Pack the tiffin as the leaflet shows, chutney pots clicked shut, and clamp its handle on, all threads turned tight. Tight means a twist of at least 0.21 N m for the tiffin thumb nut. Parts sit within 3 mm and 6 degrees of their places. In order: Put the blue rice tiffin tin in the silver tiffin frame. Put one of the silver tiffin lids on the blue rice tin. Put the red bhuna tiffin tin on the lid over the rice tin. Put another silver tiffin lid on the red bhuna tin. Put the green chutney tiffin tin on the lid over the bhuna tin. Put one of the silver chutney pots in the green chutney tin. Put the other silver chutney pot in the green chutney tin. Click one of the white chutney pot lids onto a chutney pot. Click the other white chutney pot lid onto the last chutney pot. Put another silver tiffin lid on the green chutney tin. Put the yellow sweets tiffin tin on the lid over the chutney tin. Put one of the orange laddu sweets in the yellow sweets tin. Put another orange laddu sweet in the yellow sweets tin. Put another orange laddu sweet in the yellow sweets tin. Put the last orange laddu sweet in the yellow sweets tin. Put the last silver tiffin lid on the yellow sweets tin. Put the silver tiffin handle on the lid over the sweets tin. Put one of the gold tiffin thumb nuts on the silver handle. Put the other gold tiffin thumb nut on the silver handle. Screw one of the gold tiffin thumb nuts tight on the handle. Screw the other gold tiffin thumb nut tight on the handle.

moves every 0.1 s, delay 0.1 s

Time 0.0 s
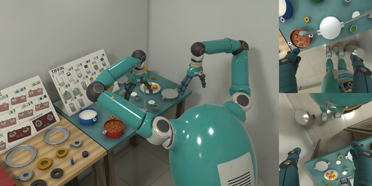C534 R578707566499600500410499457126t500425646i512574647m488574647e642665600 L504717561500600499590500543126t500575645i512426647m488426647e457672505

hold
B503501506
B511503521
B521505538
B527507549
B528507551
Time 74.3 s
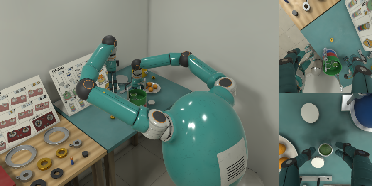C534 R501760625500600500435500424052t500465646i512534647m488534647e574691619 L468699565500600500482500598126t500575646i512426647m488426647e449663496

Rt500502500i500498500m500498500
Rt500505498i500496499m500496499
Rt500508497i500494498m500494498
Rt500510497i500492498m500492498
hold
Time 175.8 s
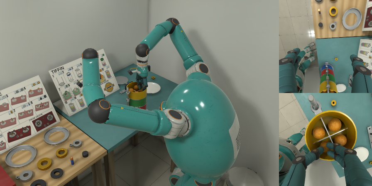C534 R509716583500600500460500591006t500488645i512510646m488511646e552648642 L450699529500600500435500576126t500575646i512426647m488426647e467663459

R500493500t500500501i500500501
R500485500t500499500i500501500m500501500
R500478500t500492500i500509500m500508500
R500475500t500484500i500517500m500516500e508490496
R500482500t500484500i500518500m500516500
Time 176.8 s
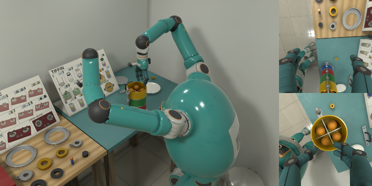C534 R509705583500600500459500591041t500470645i512529647m488529647e555645641 L450699529500600500435500576126t500575646i512426647m488426647e467663459

hold
R495501510500501500500t500491500i500508500m500508500
R491501522500503500500t500483500i500517500m500517500
R487500533500505500500t500476500i500524500m500524500
R483500541500506500500t500476500i500527500m500527500
R482500544500506500500t500473500i500526500m500526500
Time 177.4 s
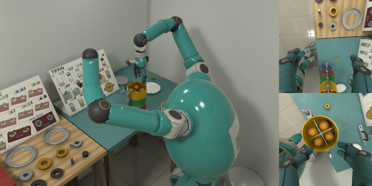C534 R506705592500600500463500593071t500455646i512543647m488543647e557647645 L450699529500600500435500576126t500575646i512426647m488426647e467663459

R482500545501506500500t500476499i500518500m500518500
R481500546501506500500t500485499i500514499m500514499
R481501545501506501500t500493499e504507506
R481501545501506501500t500499500e502505504
R482500545500506500500
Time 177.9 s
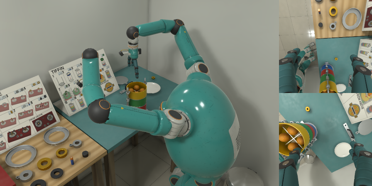C534 R495705617500600500475500597126t500425645i512573647m488573647e561653651 L450699529500600500436500576126t500575646i512426647m488426647e467663459

R482500545501506500500
R481502545501506500500
R481505545501506500500
R482509544501507500500
R482513543501507501500
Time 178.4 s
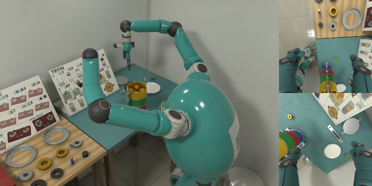C534 R485706642500600500486500599126t500425645i512574646m488574646e557658652 L450699529500600500435500576126t500575646i512426647m488426647e467663459

R483517542500506501500e485509498
R484522540501506500500e483513498
R484526538501507500500e482518498
R485530535501507501500e480518497
R486533533501506501500
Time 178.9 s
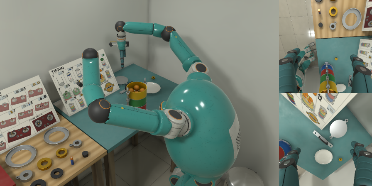C534 R476716665500600500499500600126t500425645i512574646m488574646e548666651 L450699529500600500436499576126t500575646i512426647m488426647e467663459

R486533532500506501500
R488538530500506500500
R490540524501504500500
R492542517501503500500
R496538509
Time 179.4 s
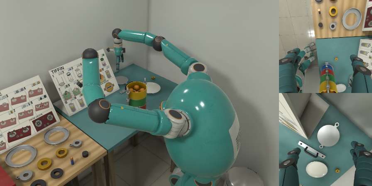C534 R469736682500600500510500600126t500425645i512574646m488574646e535681648 L450699529500600500435500576126t500575646i512426647m488426647e467662459

R499532504
R500519501
R499509500
hold
R500501500
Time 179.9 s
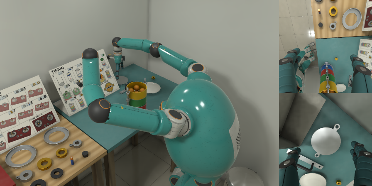C534 R468750685500600500512500599126t500425645i512574646m488574646e532690647 L450699529500600500435500576126t500575646i512426647m488426647e467662459

R500500500
R500500500
hold
hold
R501511500
R503523500501500500500
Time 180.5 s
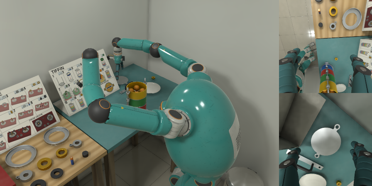C534 R468750685500600500511500599126t500425645i512574646m488574646e532690647 L450699529500600500435500576126t500575646i512426647m488426647e467662459

R503530500e505507506
R502528500
R502522500
R501515500
R501509500
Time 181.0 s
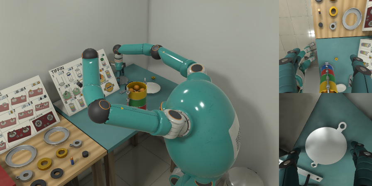C534 R469764685500600501512499599126t500425645i512574646m488574646e533695649 L450699529500600500436500576126t500575646i512426647m488426647e467663459

hold
hold
Rt500501501
Rt500506500i500495500m500495500
Rt500513500i500487500m500487500
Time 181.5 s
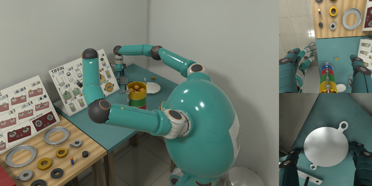C534 R469765685500600500512500599126t500424645i512574646m488574646e533696649 L450699529500600500435500576126t500575646i512426647m488426647e467663459

Ri500487500
Rt500514501i500488500m500488500
Rt500505502i500497501m500497501
Rt500512504i500492502m500493502
Rt500518504i500488502m500489502
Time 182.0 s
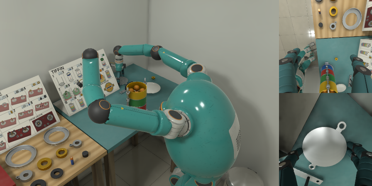C534 R469765685499600500512500599112t500432644i512562646m488562646e534695649 L450699528500600500435500576126t500575646i512426647m488426647e467663459

Rt500519503i500487502m500488502
R500505501t500520503i500487502m500487502
Rt500519502m500487501
Rt500519502i500486501m500486501
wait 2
R500489501501500499500
R500472501
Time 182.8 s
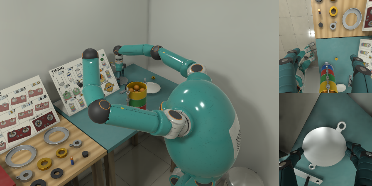C534 R469765685499600501512499599109t500434645i512560646m488560647e533695649 L450699528500600500435500576126t500575646i512426647m488426647e467663459

R503452499
R508443495501499500500
R516442490500493500500e527461510
R523446486499485500500e534461512
R530451482499481500500e541465513
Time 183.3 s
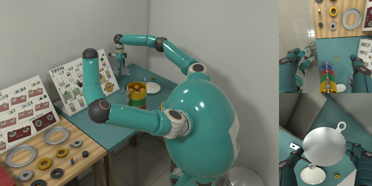C534 R473740682500600502507498600109t500434645i512560646m488560647e541680653 L450699529500600500435500576126t500575646i512426647m488426647e467663459

R536456478499480499500e544473513
R538457476499479499500e543477509
R536458475499479499500
R534463469499478499500
R529462461499477499500
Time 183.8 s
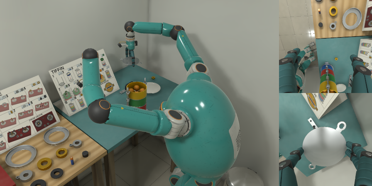C534 R492716670499600502469498595109t500434645i512560646m488560647e565665658 L450699529500600500435500576126t500575646i512426647m488426647e467663459

R522471453499476499500
R513478445499476499500e506489496
R505487440499477499500e496487493
R498492438499478499500
R496495437499478499500
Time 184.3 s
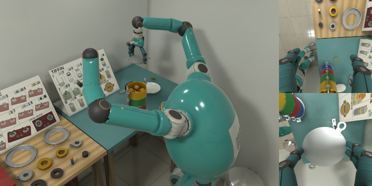C534 R502701643498600502431498572109t500434645i512560646m488560647e574659657 L450699529500600500435500576126t500575646i512426647m488426647e467663459

R495497438499479499500
R495497438499479499500e475486484
R495497439499480500500
R496496438499480500500
R496497441499480500500
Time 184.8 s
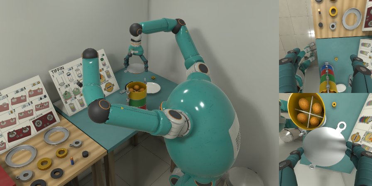C534 R500699609499600502408498539109t500434645i512560646m488560647e561652649 L450699529500600500436500576126t500575646i512426647m488426647e467663459

R496504451499483500500e474492479
R497510464499488500500e481495484
R499509482499494500500
R500506495
hold
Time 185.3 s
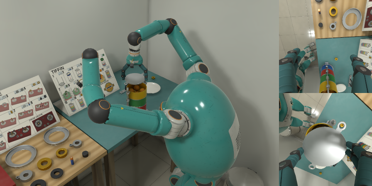C534 R498701586499600501401498513109t500434645i512560646m488560647e548648640 L450699528500600500435500576126t500575646i512426647m488426647e467663459

hold
R500500500
hold
hold
R504505496500500499500
R508509492
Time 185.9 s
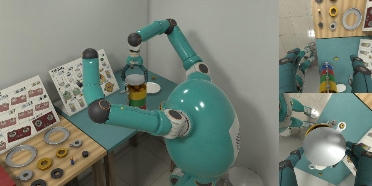C534 R498702585499600500401498513109t500434645i512560646m488560647e548649640 L450699529500600500435500576126t500575646i512426647m488426647e467663459

R506507493
hold
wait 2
R500501500
R501503500
R501505500
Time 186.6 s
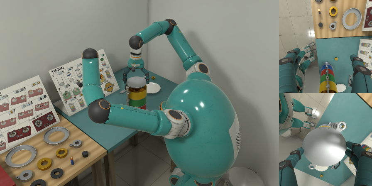C534 R500705583499600500401499513109t500434645i512560646m488560647e547649640 L450699529500600500435500576126t500575646i512426647m488426647e467663459

R500506500
R500506500
R500506500
R500505500
R500505500
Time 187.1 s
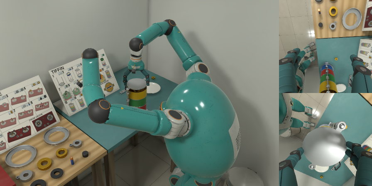C534 R500708583499600501401499513109t500434645i512560646m488560647e547650641 L450699529500600500435500576126t500575646i512426647m488426647e467663459

R500505500
R500504500
hold
hold
R500502500
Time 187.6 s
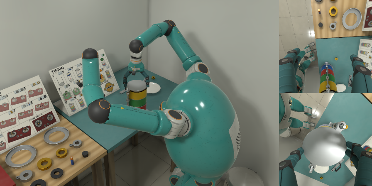C534 R500710583499600501401499513109t500434645i512560646m488560647e546651641 L450699529500600500435500576126t500575646i512426647m488426647e467663459

R500504500
R500506500
R500505500
R500503500
hold
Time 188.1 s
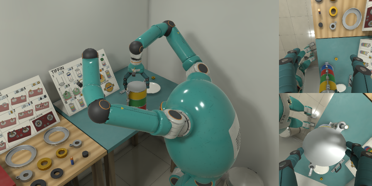C534 R500713583499600501401499513109t500434645i512560646m488560647e546652641 L450699529500600500435500576126t500575646i512426647m488426647e467663459

hold
Rt500514502i500490502m500490502
R500498500t500504501i500497501m500497501
R500492500t500499500i500501500m500501500
R500485500t500498500i500502500m500502500
R500477500500499499500t500497500i500503500m500503500
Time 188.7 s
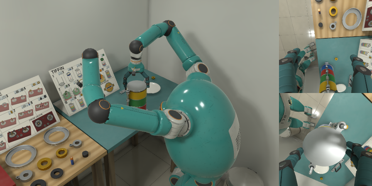C534 R500710583499600500401499513112t500433645i512562647m488561647e546652641 L450699529500600500435500576126t500575646i512426647m488426647e467663459

R499474500t500496500i500504500m500504500e504490494
R499481500t500493500i500511500m500511500
R500491500t500494500
hold
hold
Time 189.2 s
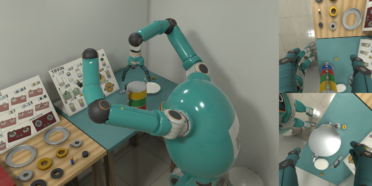C534 R500701583500600500401500512126t500425645i512573646m488573647e548648639 L450699529500600500435500576126t500575646i512426647m488426647e467663459

R500500500t500500501
hold
hold
R502503505500502500500t500505500i500495500m500496500
R503507510500503500500t500513500i500488500m500488500
R505510514500503500500i500488500
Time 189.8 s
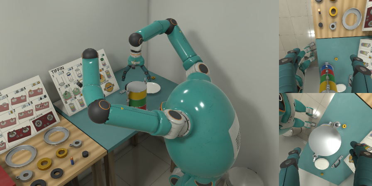C534 R501702585500600500401500514126t500427646i512571647m488571647e548648640 L450699529500600500435500576126t500575646i512426647m488426647e467663459

R506511517500504500500t500510499i500489499m500490499
R507513521500505500500t500507500i500489500m500489500
R507515524500506500500t500506500i500488500m500489500
R507516525500506500500t500505500i500487500m500488500
R508517525500506500500t500506500i500488500m500489500e518508514
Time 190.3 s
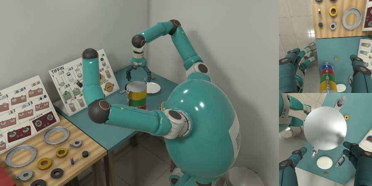C534 R504709596500600500403500523093t500442646i512552647m488553647e555653647 L450699529500600500435500576126t500575646i512426647m488426647e467663459

R507517525500506500500t500507500i500488500m500488500
R505515525500506500500t500508500i500488500m500488500
R502517526500506499500t500509500i500488500m500488500
R499515526500506500500t500509500i500488500m500488500
R495515527501506500500t500510500i500488500m500488500
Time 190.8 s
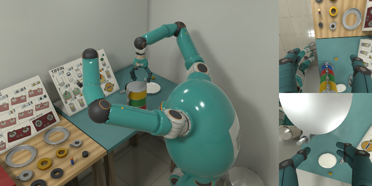C534 R507719610501600500406501534065t500453646i512534647m488536647e564659655 L450699529500600500435500576126t500575646i512426647m488426647e467663459

R492514526501506500500t500509500i500489500m500488500
R491513525500506500500t500511500i500495500m500494500
R490514526500506500500t500512500i500496500m500494500
R490514526501506500500t500513500
R489513526501506500500t500503500m500498500
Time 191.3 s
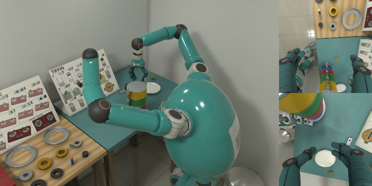C534 R502726624501600500411501545037t500469646i512523647m488523647e567664658 L450699529500600500435500576126t500575646i512426647m488426647e467663459

R489513525500506501500t500504498i500495499m500495499e500503501
R489514525500506501500t500505500i500499500m500499500e500505502
R490513525500506500500t500506499i500497499m500497499e497507502
R490513526500506500500t500510497i500494498m500494498
R489513526501506500500t500501500i500500501m500500499
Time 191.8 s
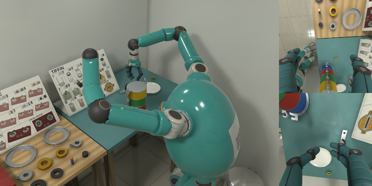C534 R496734639501600499417501555024t500477645i512519646m488519646e567668660 L450699529500600500435500576126t500575646i512426647m488426647e467663459

R489513525501506500500t500499501i500503501m500503501
R489514525500506501500
R490514525500506501500
R491512523501506500500
R491511521501505500500
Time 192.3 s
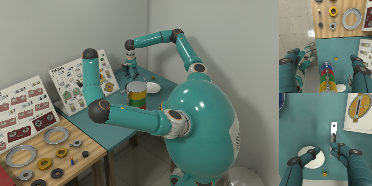C534 R490741653500600499424501565025t500478645i512521647m488521647e563672661 L450699529500600500435500576126t500575646i512426647m488426647e467663459

R492510518500504500500
R494507514500503500500
R496504509
R498503504501501501500
R499501502
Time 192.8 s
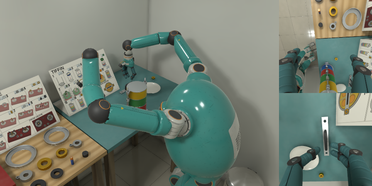C534 R487745661501600500428501569026t500478645i512521647m488521647e560675660 L450699529500600500435500576126t500575646i512426647m488426647e467663459

hold
hold
hold
R500509498
R499517497e495502499
R499521497
